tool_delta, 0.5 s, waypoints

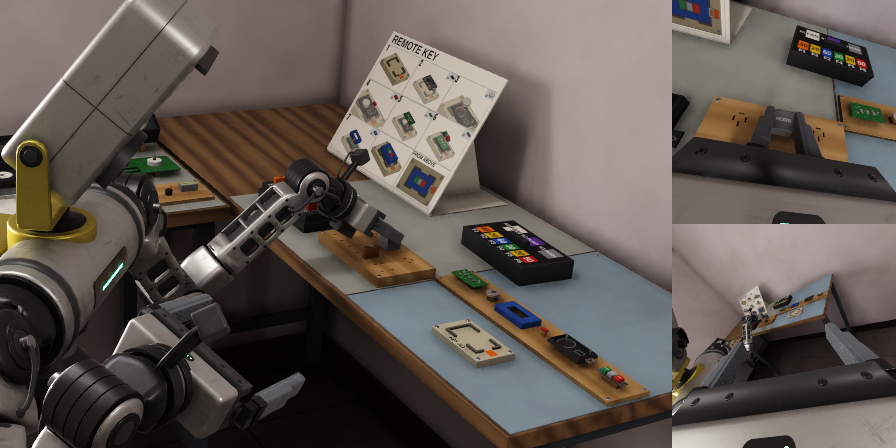R -51 504 928, 50 15 85, 77 36 -52, 110. L 149 745 1819, 73 56 40, 48 0 -88, 27. Base. Camera 792, 3 37 93, 100 -7 0

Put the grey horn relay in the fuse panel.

R500500500 L514500491500500500473 B500500500
